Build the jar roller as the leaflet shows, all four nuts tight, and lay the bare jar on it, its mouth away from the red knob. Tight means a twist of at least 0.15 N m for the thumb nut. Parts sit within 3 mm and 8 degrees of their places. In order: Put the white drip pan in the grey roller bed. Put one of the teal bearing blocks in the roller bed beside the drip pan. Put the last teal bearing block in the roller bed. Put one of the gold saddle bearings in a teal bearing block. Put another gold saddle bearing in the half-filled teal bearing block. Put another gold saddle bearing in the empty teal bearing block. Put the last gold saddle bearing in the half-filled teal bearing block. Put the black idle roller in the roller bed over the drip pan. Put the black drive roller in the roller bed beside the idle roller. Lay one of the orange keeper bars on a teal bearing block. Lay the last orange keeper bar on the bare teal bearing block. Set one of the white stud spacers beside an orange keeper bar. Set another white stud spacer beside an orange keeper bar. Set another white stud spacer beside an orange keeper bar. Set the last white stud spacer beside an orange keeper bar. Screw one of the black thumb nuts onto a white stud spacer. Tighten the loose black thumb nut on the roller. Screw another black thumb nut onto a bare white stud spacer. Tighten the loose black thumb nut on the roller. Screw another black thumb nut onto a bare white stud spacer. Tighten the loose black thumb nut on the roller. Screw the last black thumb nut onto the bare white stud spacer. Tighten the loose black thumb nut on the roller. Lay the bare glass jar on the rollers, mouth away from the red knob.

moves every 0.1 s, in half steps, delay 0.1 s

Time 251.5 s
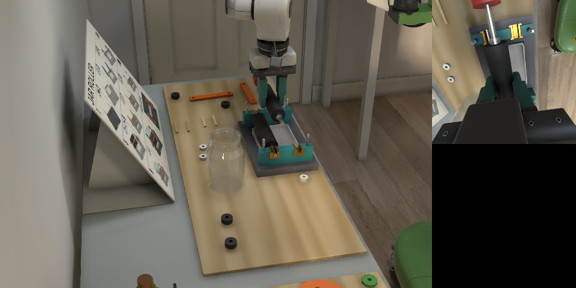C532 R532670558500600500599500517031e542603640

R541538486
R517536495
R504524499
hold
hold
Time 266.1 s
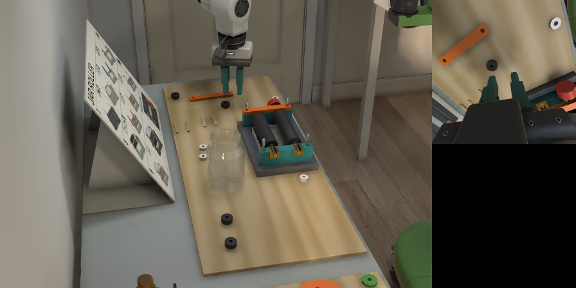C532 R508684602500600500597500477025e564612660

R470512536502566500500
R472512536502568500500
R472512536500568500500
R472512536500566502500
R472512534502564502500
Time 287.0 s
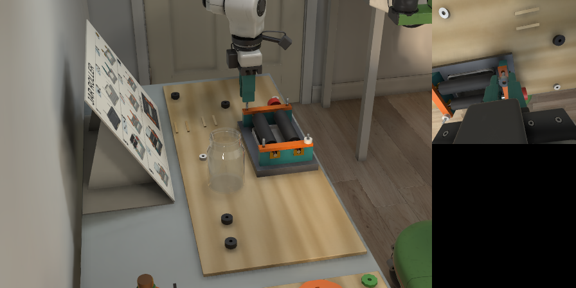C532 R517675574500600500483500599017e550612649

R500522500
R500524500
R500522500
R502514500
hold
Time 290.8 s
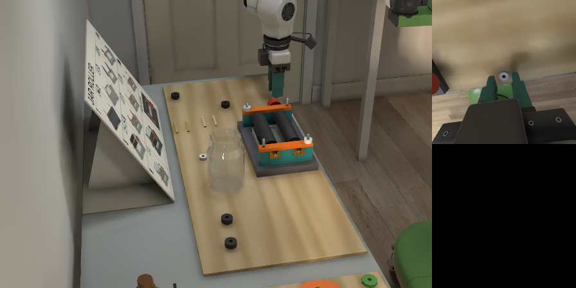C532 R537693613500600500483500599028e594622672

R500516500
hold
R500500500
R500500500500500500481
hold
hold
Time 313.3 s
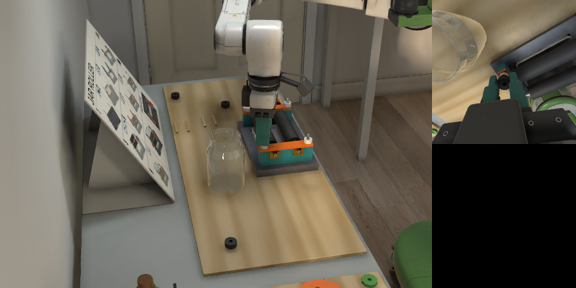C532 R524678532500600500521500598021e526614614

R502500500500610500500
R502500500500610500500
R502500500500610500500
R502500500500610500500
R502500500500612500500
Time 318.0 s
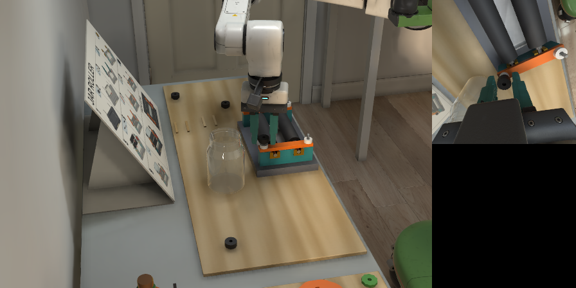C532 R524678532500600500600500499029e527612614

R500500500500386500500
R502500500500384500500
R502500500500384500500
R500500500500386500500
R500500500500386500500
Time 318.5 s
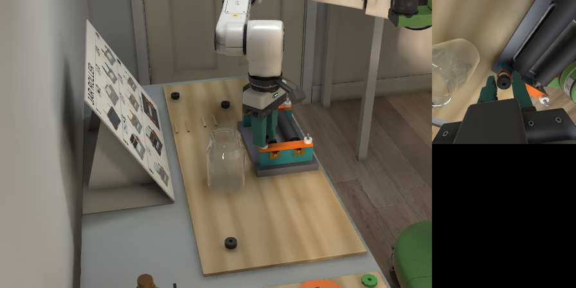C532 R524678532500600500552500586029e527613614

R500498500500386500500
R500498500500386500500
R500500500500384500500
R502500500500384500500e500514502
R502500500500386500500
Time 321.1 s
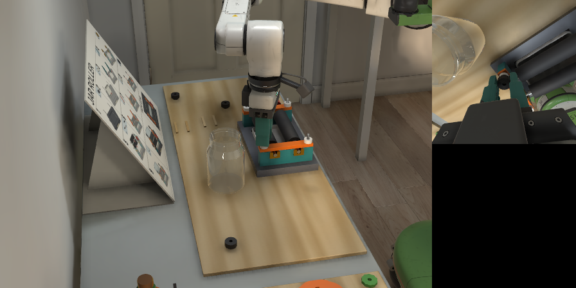C532 R524678532500600500534500594022e526613614

R502500500500614500500e500502500
R502500500500616500500
R500500500500616500500
R502500500500614500500
R502500500500614500500
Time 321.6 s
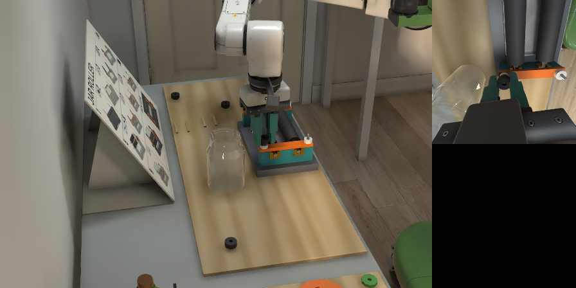C532 R524678532500600500598500519022e526612614

R502500500500614500500
R502500500500614500500
R502500500500616500500
R502500500500616500500e500500500
R502500500500614500500
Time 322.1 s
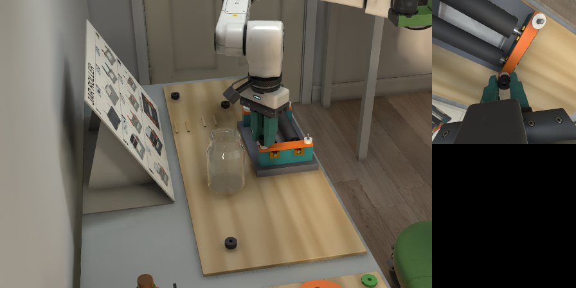C532 R524678532500600500566500425022e527610613

R502500500500614500500
R502500500500614500500
R502500500500616500500
R502500500500616500500
R502500500500614500500
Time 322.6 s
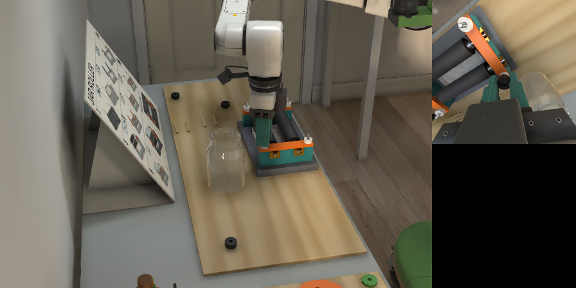C532 R524678532500600500469500405022e527609613

R502500500500614500500e500498500
R502500500500614500500
R502500500500616500500
R502500500500590500500
R502500500500546500500
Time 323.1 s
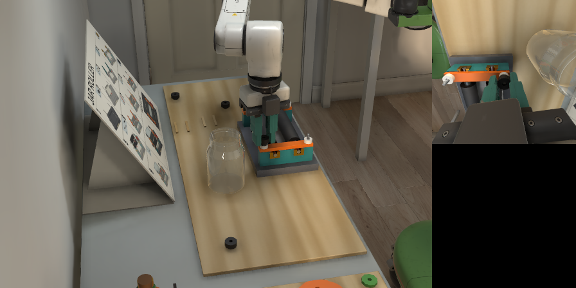C532 R524678532500600500403500476022e527607613

hold
hold
hold
R502500500500500500510
R502500500500500500507
hold
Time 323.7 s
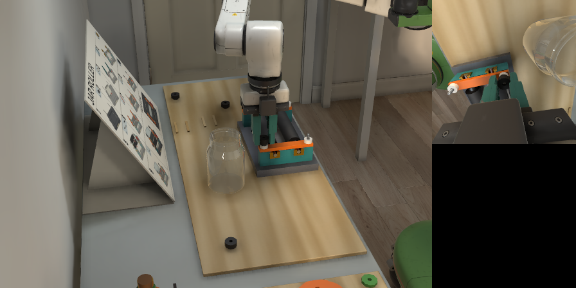C532 R524678532500600500401500488022e527607613

hold
R500498500500498500500
hold
R500498500500474500500
R500500500500432500500
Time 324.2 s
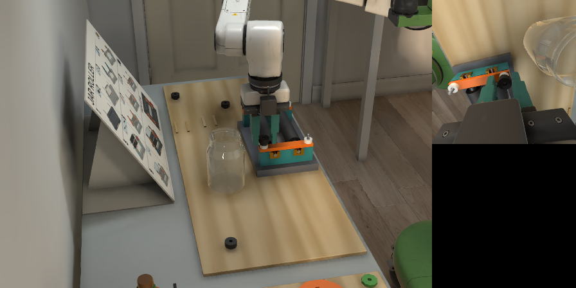C532 R524678532500600500401500486029e527607613

R500500500500398500500
R500500500500386500500
R500498500500386500500
R500498500500386500500
R500500500500386500500
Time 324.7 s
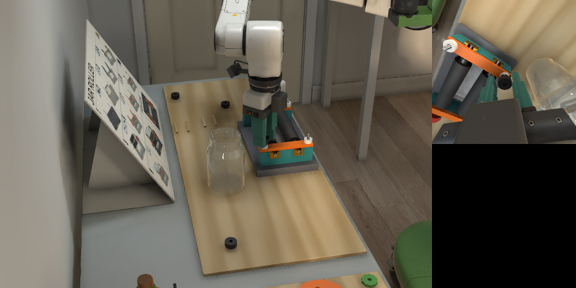C532 R524678532500600500451500413029e527608613

R500500500500384500500
R500500500500384500500
R500498500500386500500e499514504
R500500500500386500500
R500500500498386500500
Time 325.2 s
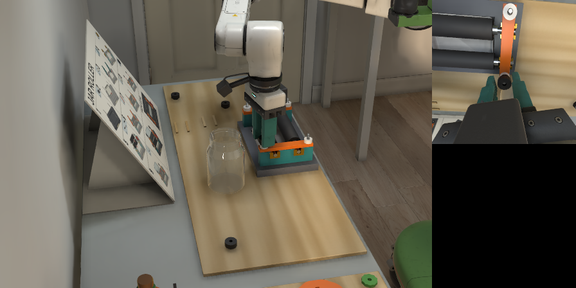C532 R524678532500600501550500413029e526610613

R500500500498384500500
R500498500500384500500
R500498500500386500500
R500500500500386500500
R500500500500386500500
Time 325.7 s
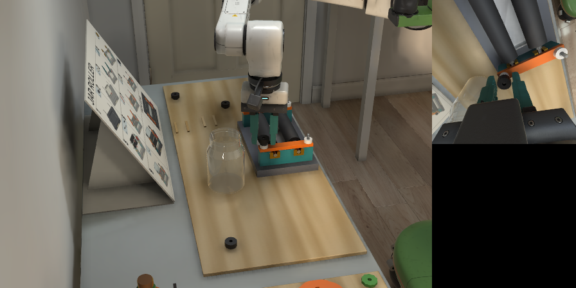C532 R524678532500600500600500499029e527612614

R502500498500386500500
R502498500500386500500
R500500500500384500500
R500500500500384500500
R500500500500386500500
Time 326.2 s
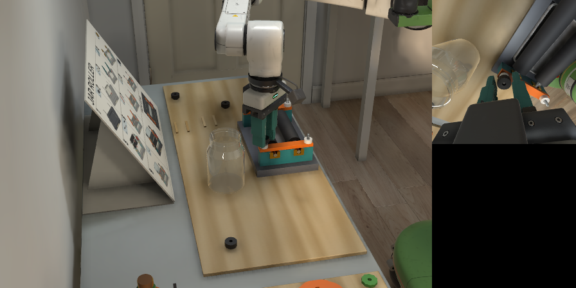C532 R524678532500600500552500586029e526613614

R502498500500386500500
R500500500500386500500
R500500500500384498500e500510502
R500500500500384498500
R502498500500386500500
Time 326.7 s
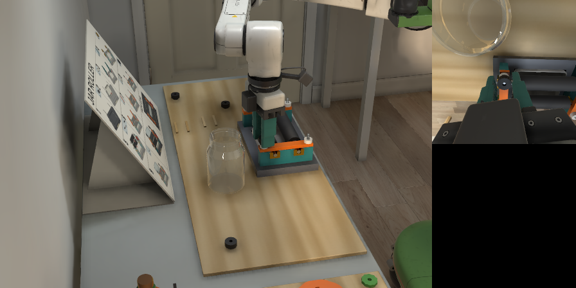C532 R524679532501600500453500588029e527614614

R500498500500386502500
R500500500500410500500
R500500500500454500500
hold
hold
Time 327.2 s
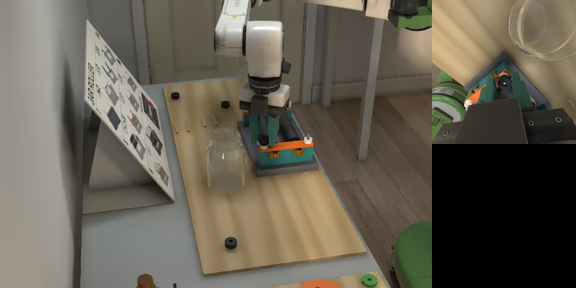C532 R524678532500600500406500535029e526615614

R500498500500500500485
hold
hold
hold
hold
hold
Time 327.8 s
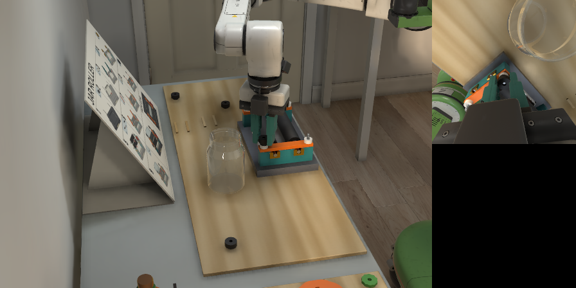C532 R524678532500600500406500535021e526615614

R502500500500524500492
R502500500500568500500
R502500500500602500500
R502500500500614500500
R502500500500614500500e500506502
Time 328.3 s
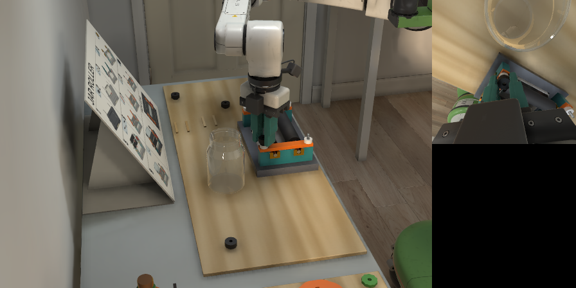C532 R524678532500600500429500570021e527614614

R502500500500614500500
R502500500500616498500
R502500500500616500500
R502500500500614500500
R502500500500614500500
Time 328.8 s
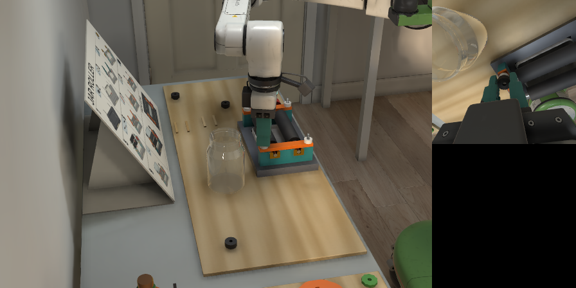C532 R524678532500600500524500597021e526614614

R502500500500614500500
R502500500500616500500
R500500500500616500500
R500500500500614500500
R500500500500614500500
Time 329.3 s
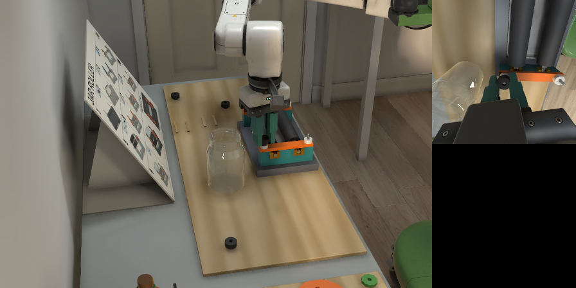C532 R524678532500600500596500529021e526613614

R502500500500616500500
R502500500500616500500
R502500500500614500500
R500500500500614500500e500498498
R500500500502614500500
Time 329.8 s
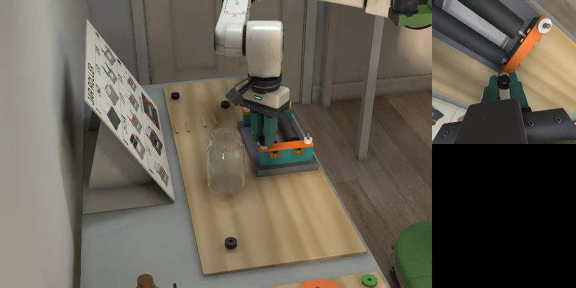C532 R524678532500600500574500433021e527611614

R502500500502616500500
R502500500500616500500
R502500500500614500500e500498500
R502500500502614500500
R502500500502614500500
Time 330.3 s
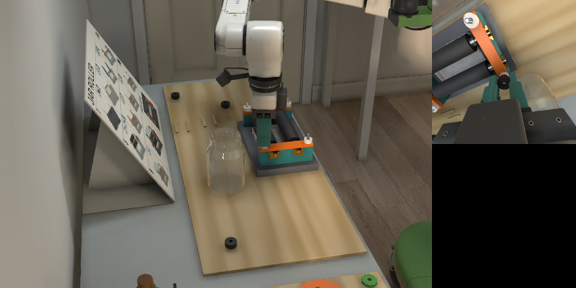C532 R524678532500600500480500402021e527610614

R502500500500614500500
R502500500500616500500
R502500500500616500500
R502500500500590500500
R502500500500546500500
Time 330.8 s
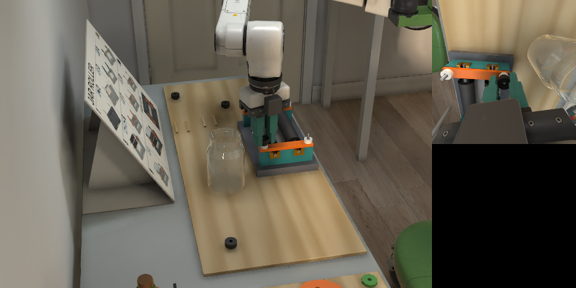C532 R524679532500600500405500468020e527607613

hold
hold
hold
R502500500500498498510
R502500500500498498508
hold
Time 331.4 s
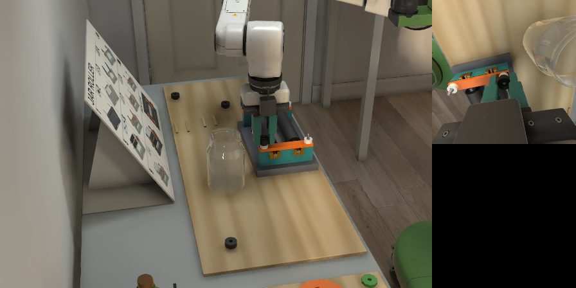C532 R524679532500600500401500488021e527607613

R500500500500500500500
hold
hold
R500498500500474500500
R500498500500430500500
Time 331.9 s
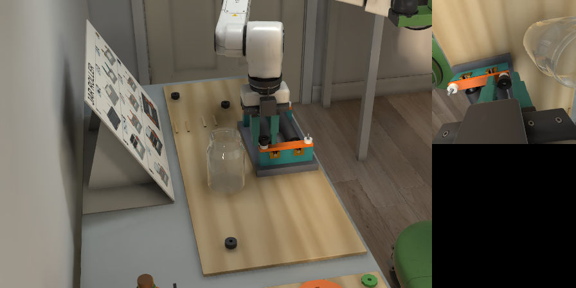C532 R524679532500600500401500488029e527607613

R500500500500398500500e499514504
R500500500500388500500
R500500500500386500500
R500498500500386500500
R502500500500384500500
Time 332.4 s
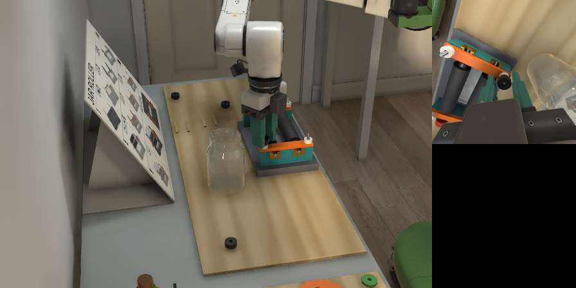C532 R524679532500600500442500418029e527609613

R502500500500384500500
R500500500500386500500
R500498500500386500500
R500498500500384500500
R500500500500384500500
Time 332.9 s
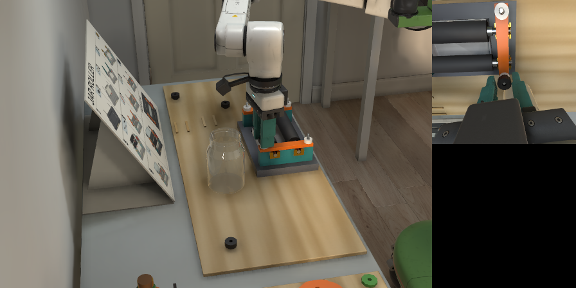C532 R524679532500600500541500409029e527610613

R500500500500386500500
R500500500500386500500
R500498500500386500500
R500498500500386500500e500514502
R500500500500384500500
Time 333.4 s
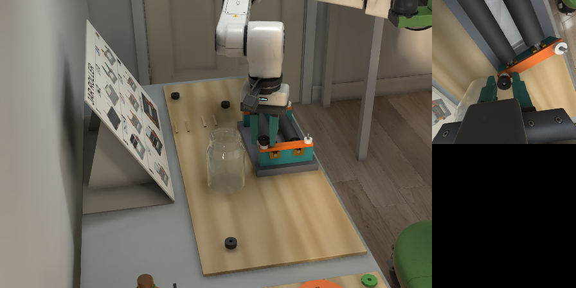C532 R524679532499600500599501489029e527611614

R502500500500384498500
R502500500500386498500
R500500500500386500500
R500500500500386500500
R500498498500384500500
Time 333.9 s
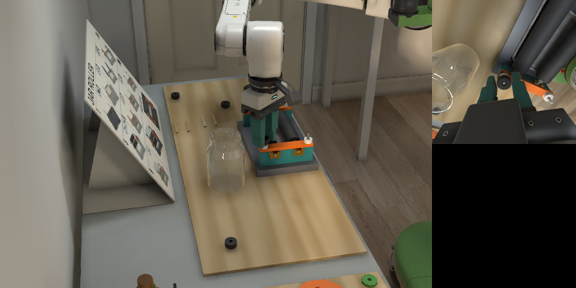C532 R524679532500600500560500580029e526614614

R500498498500384500500
R500500500500386500500
R502500500500386500500
R502500500500386500500
R500498500500384500500
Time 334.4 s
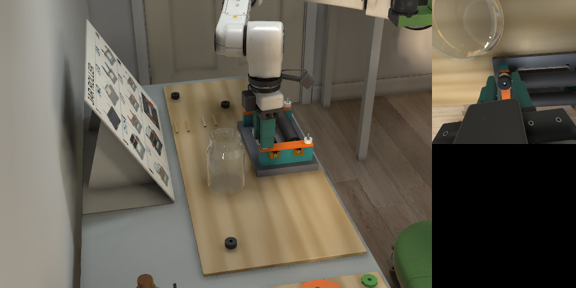C532 R524679531500600500462500593029e526614614

R500498502500384500500
R500498502500410500500
R500500500500454500500
Re500508500
hold
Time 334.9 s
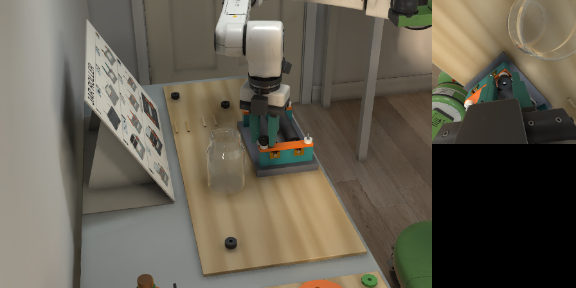C532 R524679532500600500406500535029e527614614

R500498500500502500485
hold
hold
hold
hold
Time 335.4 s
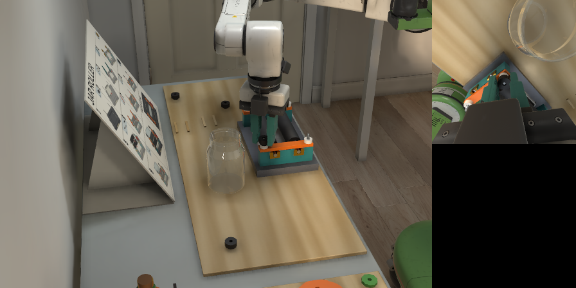C532 R524678532500600500406500535022e527615614

hold
R502500500500524500500
R502500500500568500500
R502500500500600500500
R502500500500612500500
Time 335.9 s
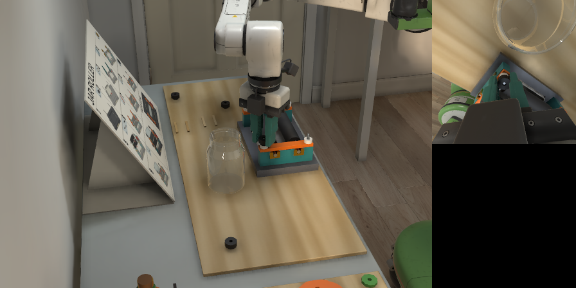C532 R524678532500600500422500562022e527615614

R502500500500616500500
R502500500500616500500e498504500
R502500500500616498500
R502500500500616498500
R502500500500614500500
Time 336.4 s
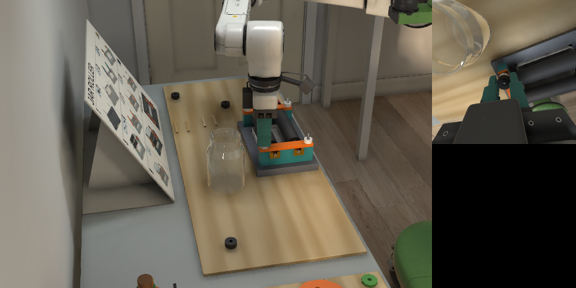C532 R524678532500600500513500599022e526614614

R502500500500614500500
R502500500500614500500
R502500500500616500500
R502500500500616500500
R502500500500614500500
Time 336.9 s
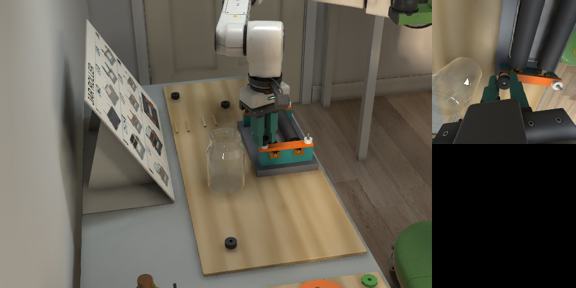C532 R524679532500600500592500539022e526613614

R500500500500614500500
R500500500500614500500
R500500500500616500500
R500500500500616500500
R500500500500614500500
